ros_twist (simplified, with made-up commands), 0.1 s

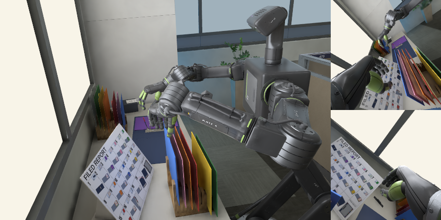R 553 -55 341, 39 10 -91, 88 23 41, 12, tips 15 33 124, 21 60 125, 4 61 126, -12 61 121, -27 63 109. L 441 274 391, 9 -23 -97, -34 91 -25, 29, tips 15 -25 124, 21 -69 125, 4 -69 125, -12 -70 122, -27 -72 109. Base. Camera 380 1033 775, 8 -92 -38, -100 -5 -7

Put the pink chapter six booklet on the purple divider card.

right_twist: {linear: {x: 0.000, y: 0.000, z: 0.000}, angular: {x: 0.00, y: 0.00, z: 0.00}}
right_gripper: {position: 0.012}
right_thumb: {thumb_x: 0.000, thumb_y: 0.000, thumb_z: 0.000}
right_index: {index_x: 0.000, index_y: 0.000, index_z: 0.000}
right_middle: {middle_x: 0.000, middle_y: 0.000, middle_z: 0.000}
right_ring: {ring_x: 0.000, ring_y: 0.000, ring_z: 0.000}
right_little: {little_x: 0.000, little_y: 0.000, little_z: 0.000}
left_twist: {linear: {x: 0.000, y: 0.000, z: 0.000}, angular: {x: 0.00, y: 0.00, z: 0.00}}
left_gripper: {position: 0.029}
left_thumb: {thumb_x: 0.000, thumb_y: 0.000, thumb_z: 0.000}
left_index: {index_x: 0.000, index_y: 0.000, index_z: 0.000}
left_middle: {middle_x: 0.000, middle_y: 0.000, middle_z: 0.000}
left_ring: {ring_x: 0.000, ring_y: 0.000, ring_z: 0.000}
left_little: {little_x: 0.000, little_y: 0.000, little_z: 0.000}
cmd_vel: {linear: {x: -0.134, y: 0.266}, angular: {z: -0.08}}
